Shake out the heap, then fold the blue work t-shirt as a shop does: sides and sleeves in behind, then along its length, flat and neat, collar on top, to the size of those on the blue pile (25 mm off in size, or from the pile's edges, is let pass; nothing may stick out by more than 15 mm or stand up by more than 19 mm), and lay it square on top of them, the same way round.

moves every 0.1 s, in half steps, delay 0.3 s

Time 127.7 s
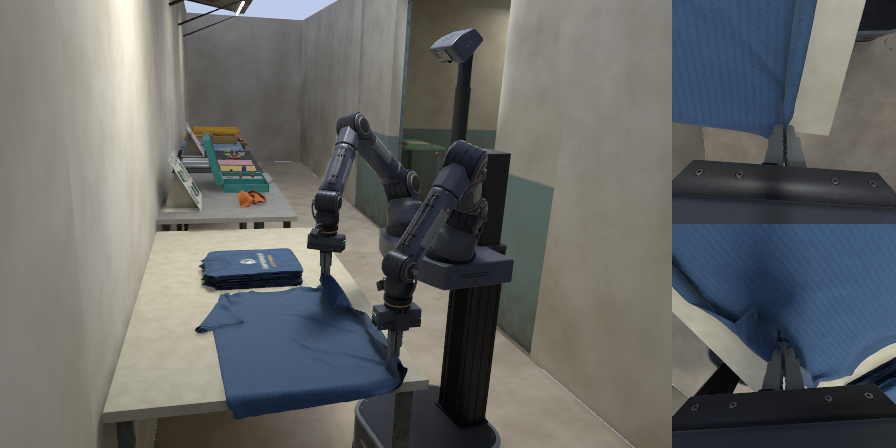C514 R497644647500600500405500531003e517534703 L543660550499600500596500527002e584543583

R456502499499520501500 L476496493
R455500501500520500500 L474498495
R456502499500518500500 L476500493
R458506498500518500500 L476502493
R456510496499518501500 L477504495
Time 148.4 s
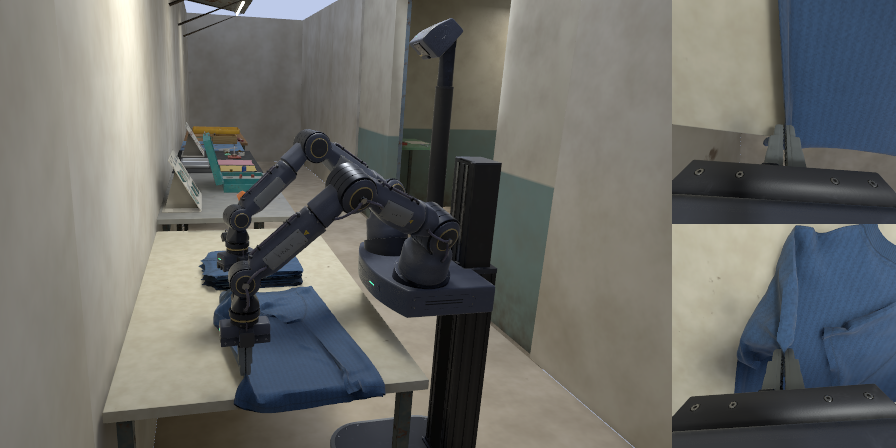C514 R434652625500600500576500565003e486544656 L456663530500600500596500529002e513554545

R537480531500480500500 L527488510
R541488532500482500500 L528490511
R544496532501482499500 L530492510
R547498532500482500500 L531494511
R550500532500480500500 L531496511
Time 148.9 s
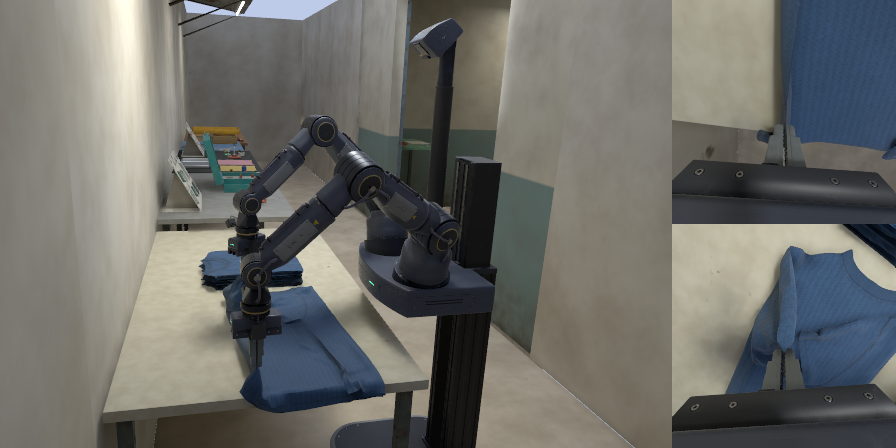C514 R440643633500600500563500578003e490533664 L462659532500600500596500529002e517547545

R550502532500480500500 L531500511
R548506530501482499500 L530502510
R547510526500484500500 L530502510
R548516525500484500500 L530504510
R548522525500486500500 L530506510
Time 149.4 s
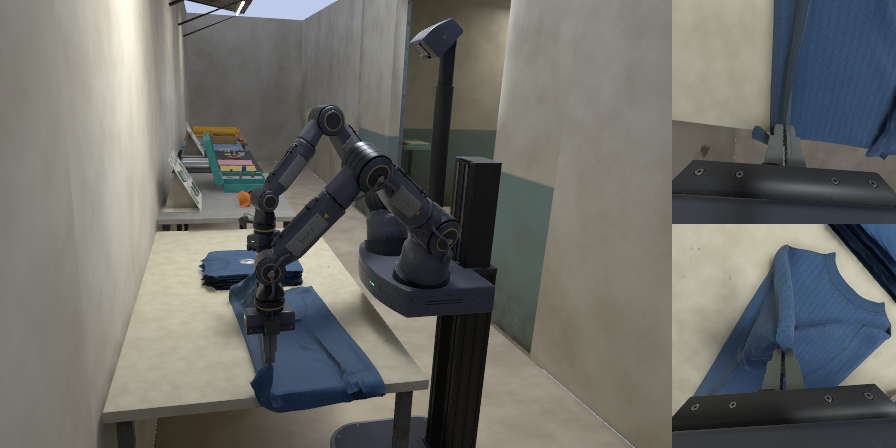C514 R452643641500600500549500587003e495526670 L469658534500600500596500529002e521542545

R547524523500486500500 L530510510
R546526522500486500500 L530510510
R544524521500488500500 L527510510
R538522518500490500500 L523508508
R530516515500490500500 L518508507
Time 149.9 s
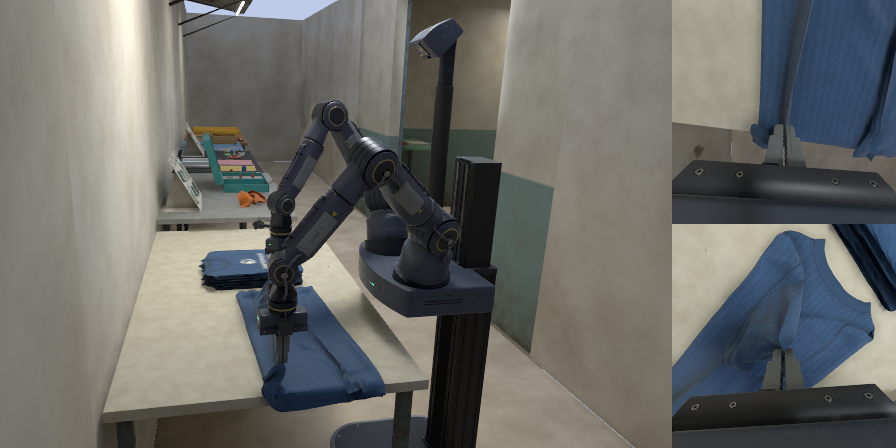C514 R464647647500600500537500593003e498523673 L476660537500600500596500529002e524540545

R523512511 L514506505
hold
R506504503500498500500 L504500501
hold
hold
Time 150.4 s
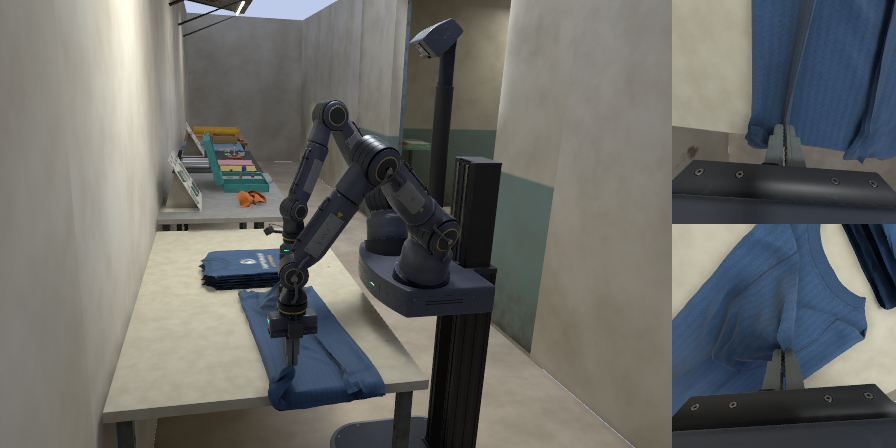C514 R472652651500600500528500596003e498523673 L482662538500600500596500529002e525539545

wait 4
L501500501499500501500
L501500501497498506500
L501500501496496510500
L503502503495494514500
L503502503490490519500
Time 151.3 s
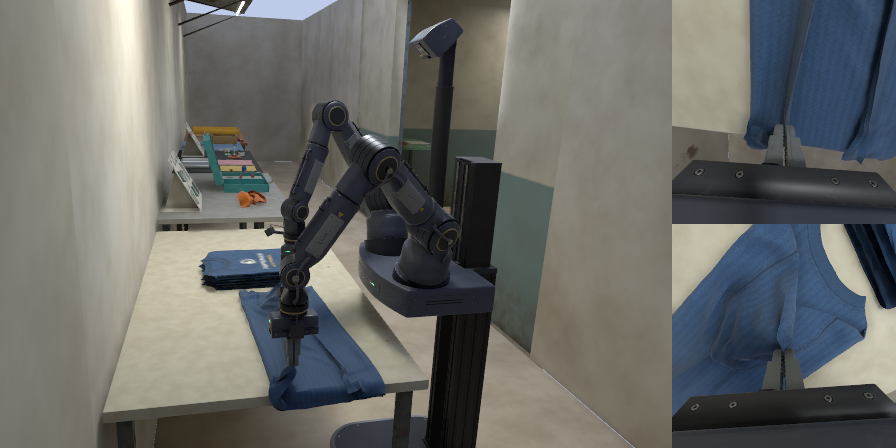C514 R473653651500600500527500596003e498523673 L482662539500600500596500529002e525538545

L503502503488488521500
L501500501488488524500
L501502501488488524500
L503502503486486526500
L504502504488486524500
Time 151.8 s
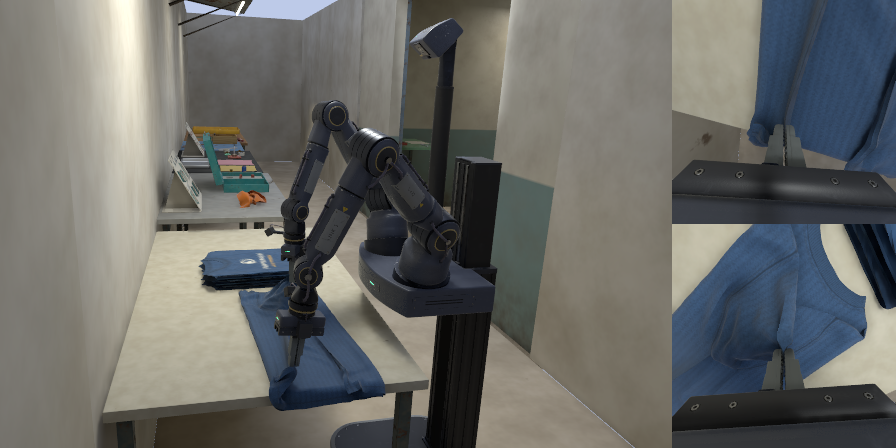C514 R473653651500600500527500596003e498523673 L482663539485599491592517536002e524535550

L503498503486486526500
L501498501486488526500
L501498501486488526500
L503500500486488526500
L503500500486486526500
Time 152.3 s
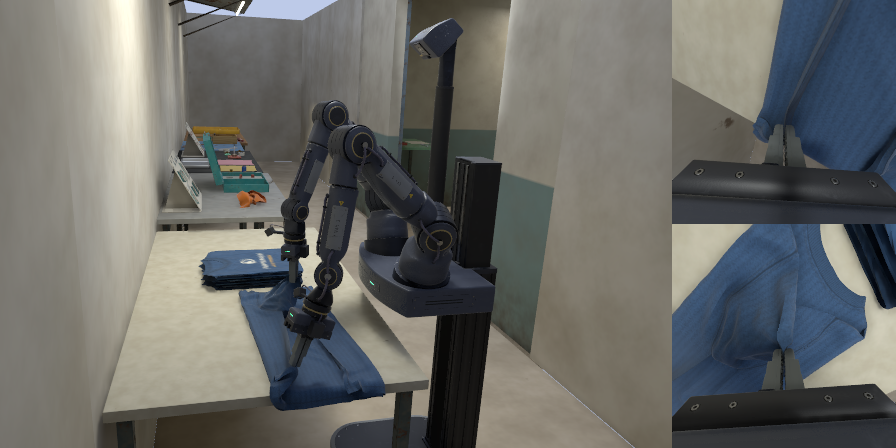C514 R473653651500600500527500596003e498523673 L483663539466591478581540543002e513533569

L503498500486486526500
L504498501488488524500
L506498500488488524500
L504500501489488523500
L504500501492492517500
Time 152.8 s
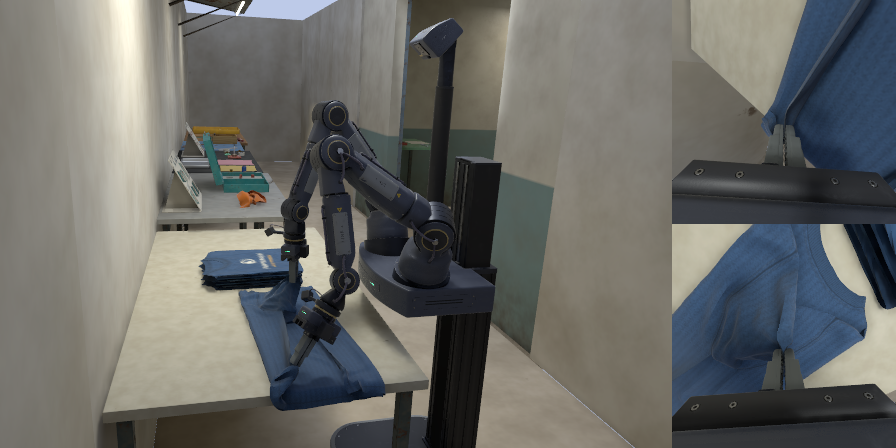C514 R473653651500600500527500596003e498523673 L483662539450578463564562545002e501542585

L504500501494494511500
hold
hold
L501500501499500501500
hold
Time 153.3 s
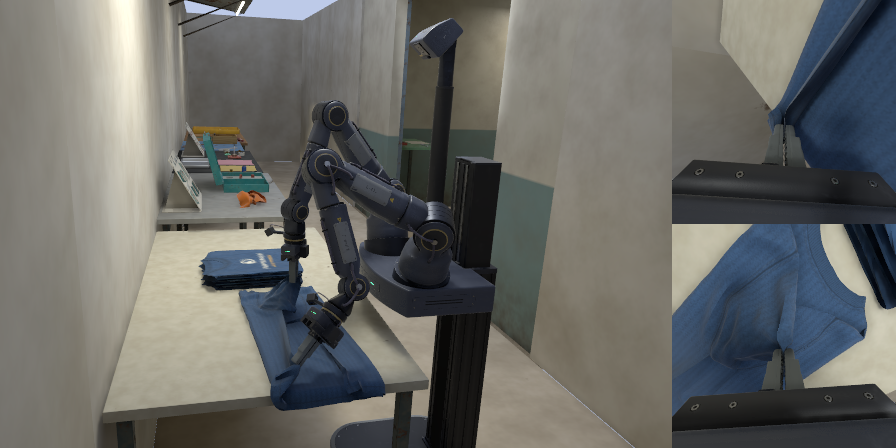C514 R473653651500600500527500596003e498523673 L484662539443567453550574545002e495552590

hold
R504502501 L503500500501502499500
R506506503 L503502500503504497500
R509510503500498500500 L503504500504508493500
R509512503 L503504500506510491500
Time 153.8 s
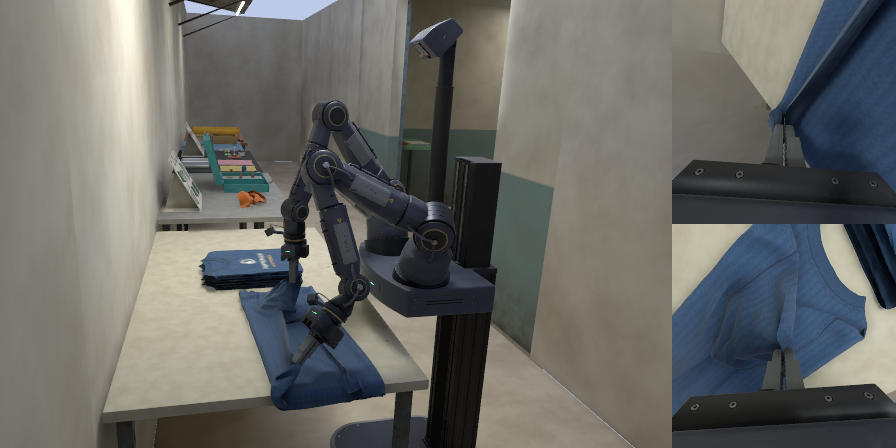C514 R473653651500600500527500596003e498523673 L484662540442567453550574544002e494552591

R510514504500498500500 L503504500504512490500
R511516506500496500500 L504504501506512489500
R511516506 L503506503506514489500
R513516504500496500500 L504506501506514489500
R511516506 L504506501506514489500
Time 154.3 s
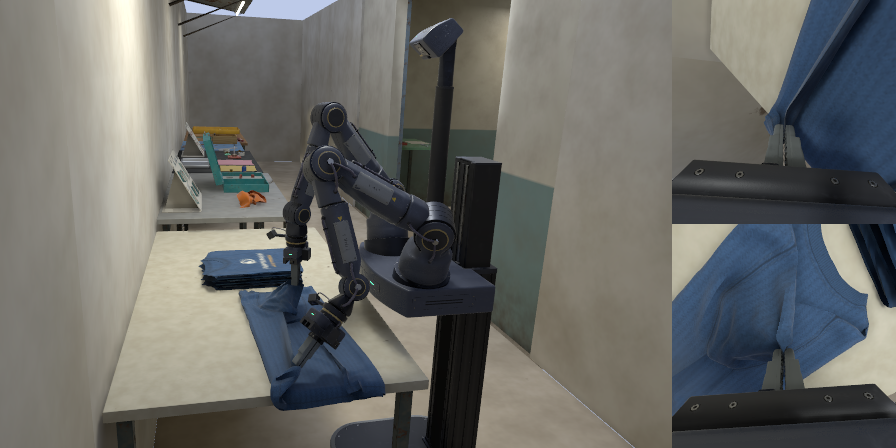C514 R475655652500600500526500597003e497524671 L484663540444572460559569543002e496550587

R510516504500496500500 L504504501508514489500
R510516504 L504504501508514489500
R510518504 L504504501507514487500
R510518504500498500500 L506506503506514489500
R509518503 L504504501506514489500
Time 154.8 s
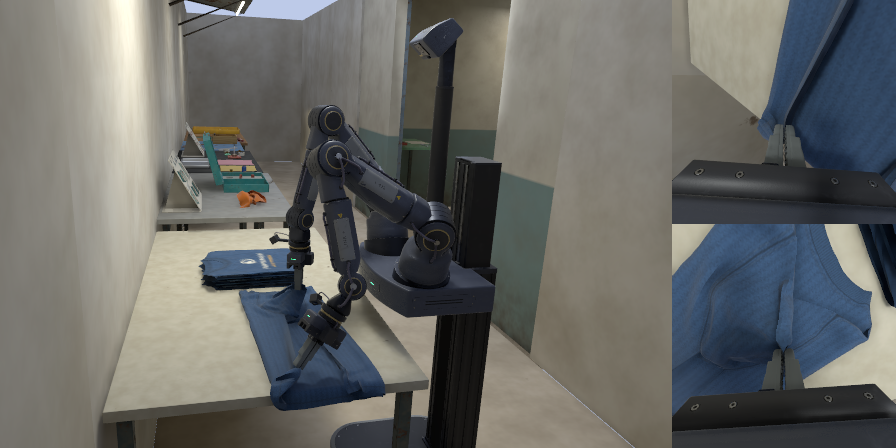C514 R477660653500600500523500597003e495526669 L485664540447580472570560539002e500545581

R509518503 L506506500506514489500
R507520504 L506504500507514487500
R507520504 L507506501507514487500
R509518503500498500500 L507506501506512489500
R507516501 L507514501504510493500
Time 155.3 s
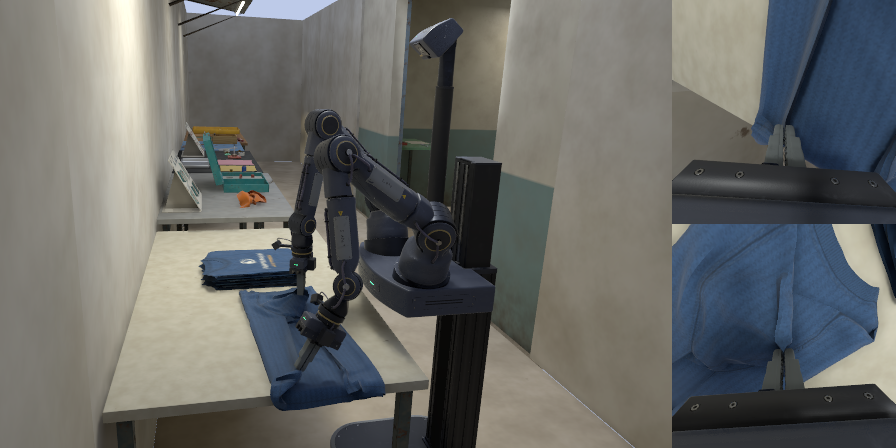C514 R479664653500600500522500598003e493529667 L486666540453587482581550532002e504541574

R506516503 L509520503503506494500
R504512501 L509522503
R503508503 L509520503
hold
L504506501500502500500
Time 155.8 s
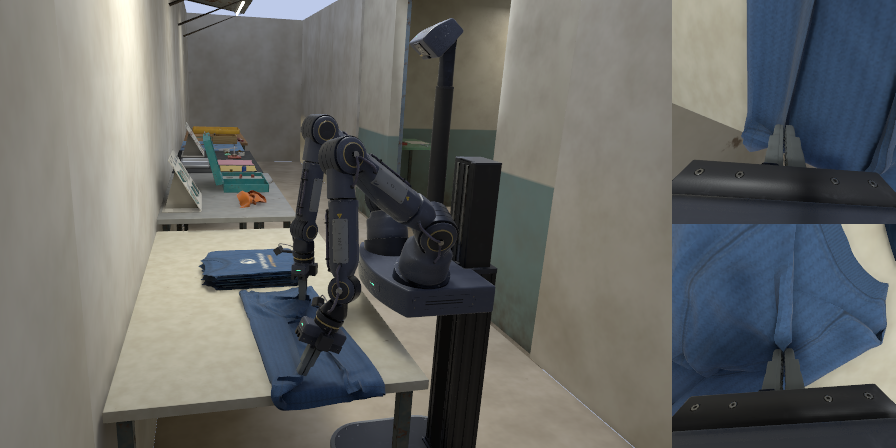C514 R480669654500600500521500598003e490533664 L487669540459591490587542527002e507540567

R503500500
hold
hold
hold
R502500507500498500513 L507496501500500500514
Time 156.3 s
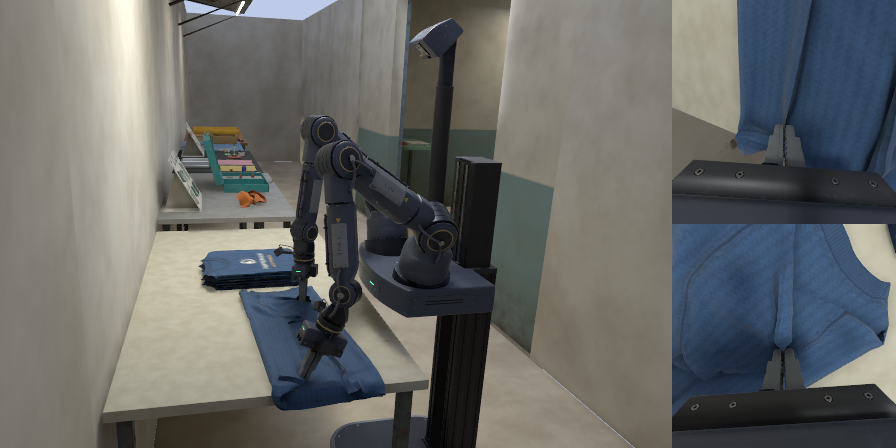C514 R481669654500600500521500598003e490534663 L488671540459591490587542526002e506543567

R504498513500498500525 L511492503500500500526
R504498516 L516490504
R504498516499500501537 L516490504500500500538
R504496516 L516490504
R506496514 L514492505
R503498508 L510494504
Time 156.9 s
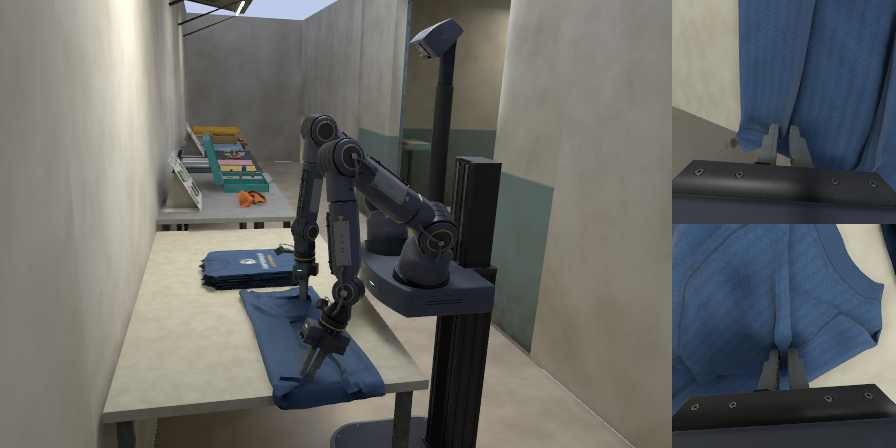C514 R481669656500600500520500598017e490533664 L490670541459591490587542526021e506542567

R501496504 L506496503501500499500
R501480501 L500486503504500487500
R503462500 L502476507508500477500e570448457
R503460500 L507480513510500476500e598456414
R501472501 L506484506505500483500e612480388
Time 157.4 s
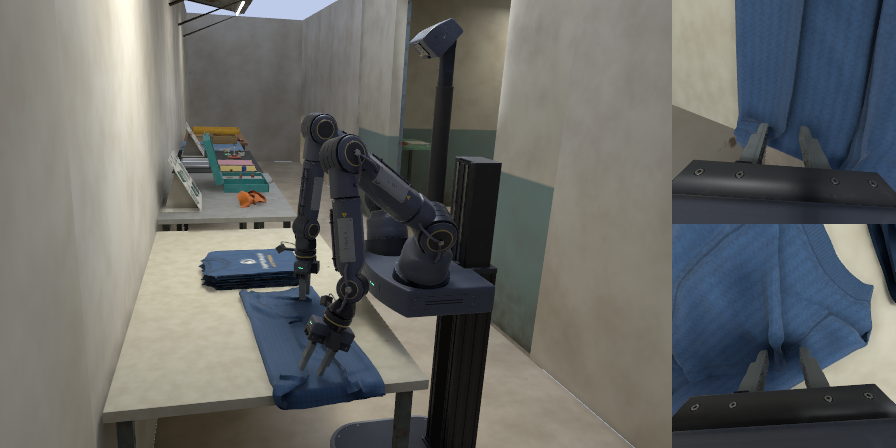C514 R482668658500600500521500598040e490532666 L492668542460591491587541527040e508540567

R500480500 L496476487498500490500e609494397
R501482501 L491472480496498493500e588502424
R501480501 L496478493500500492500e562508448
R501472501 L499476504504500484500e548510460
R501458501 L501466504507500476500
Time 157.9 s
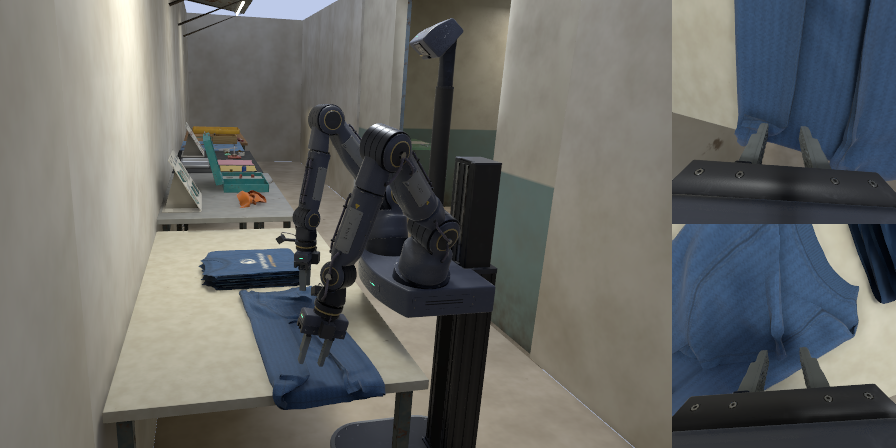C514 R482660658500600500520500598040e495526671 L492662541475597494592526528040e531532548

R501450501 L500460503508500472500
R501448501 L499460504508500472500
R501462501 L499470504507500479500
L501486504
hold
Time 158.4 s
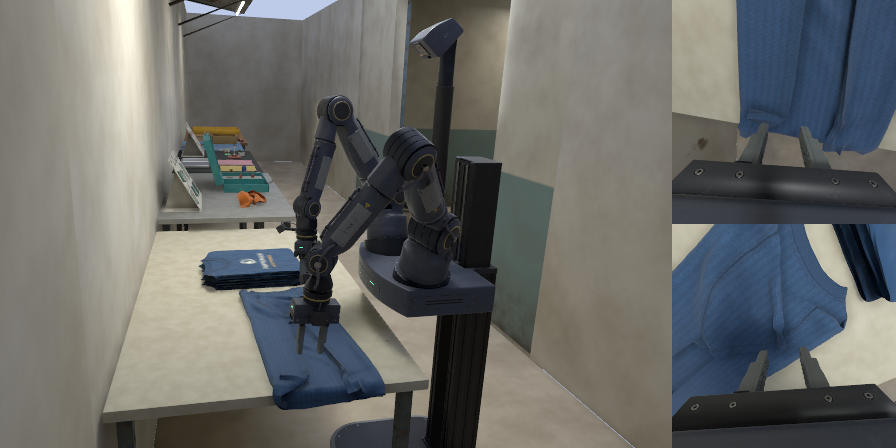C514 R482650658500600499520501598040e501519677 L491654541493600498595507529040e543533538

hold
L500502500500494500500
L499504499500488500500
L494506497500482500500
L493508496500476500500
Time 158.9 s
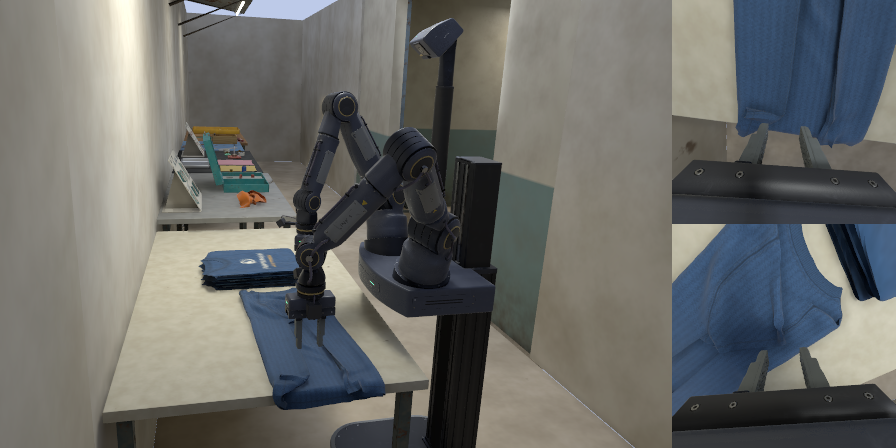C514 R482647659500600500520500598040e505516680 L491651541500600500596500529040e543534538

L490508496500470500500
L490510496500466500500
L490510496499466501500
L490510496499466501500
L490510496500466500500
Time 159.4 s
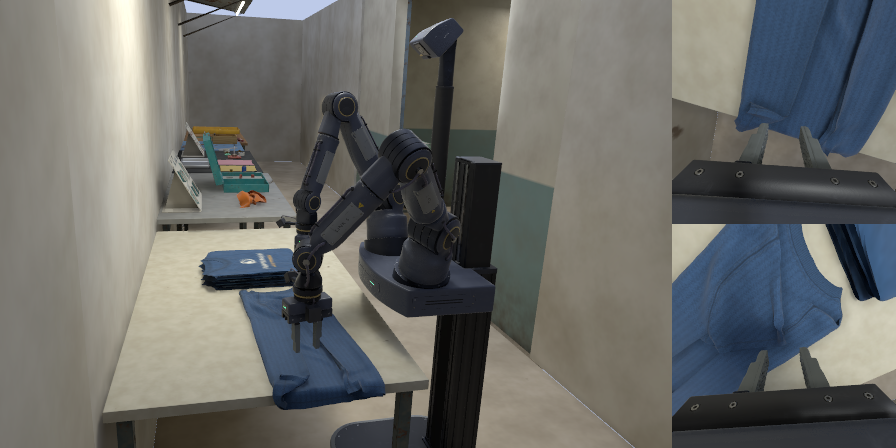C514 R482647659500600500520500598040e505516680 L489653540500600500588500548040e541535538

L490510496500466500497
L489510494500466500500
L490510496500466500500
L490512496500466500500
L490510496500466500500
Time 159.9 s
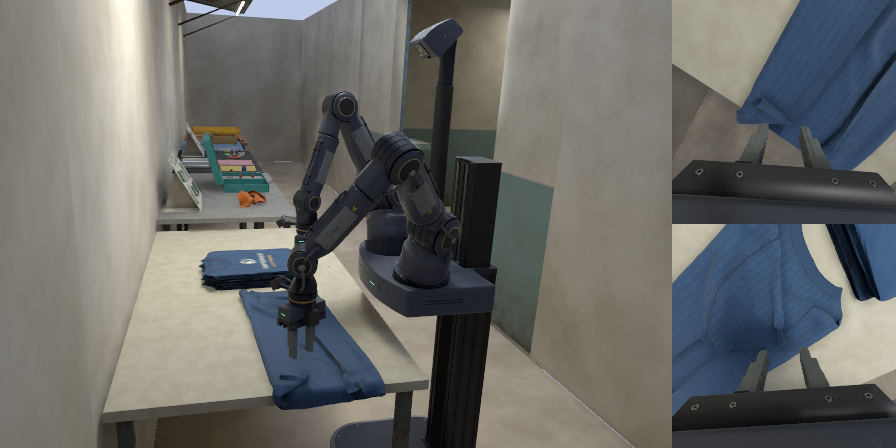C514 R482647658500600500520500598040e505516680 L487655539500600500569500572040e536536539

L490510496500466500500
L489510494500466500500
L489510494499466501500
L490510496499468501500
L490510496500466500500
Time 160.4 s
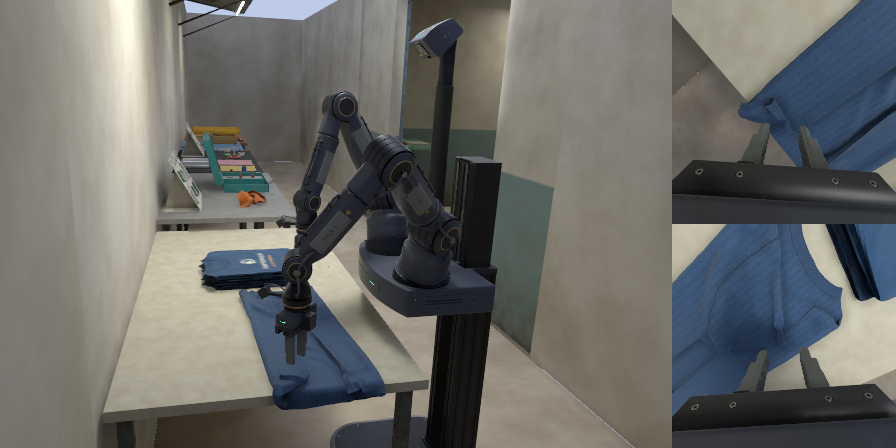C514 R482647659500600500520500598040e505516680 L484658537500600500543500590037e532538540

L490510496500466500500
L491508497500470500500
L493508496500474500500
L494506497500478500500
L496504499500484500500
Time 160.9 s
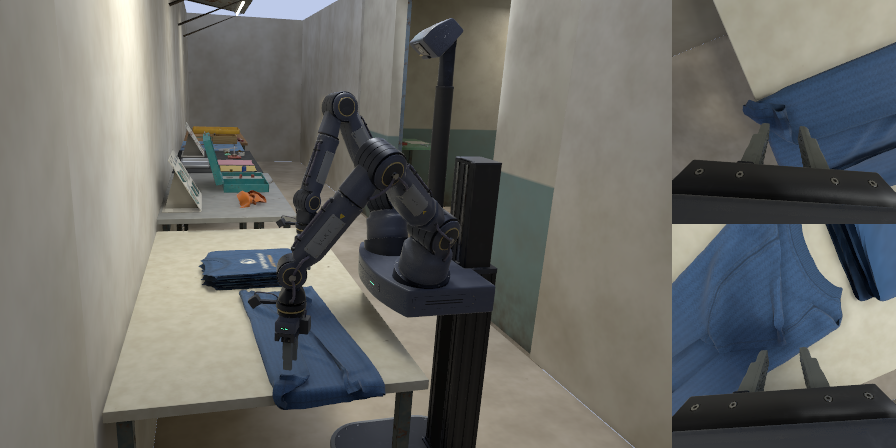C514 R482647659500600500520500598040e505516680 L480661536500600500514500599037e528540541

hold
hold
hold
L501516501
L499530501
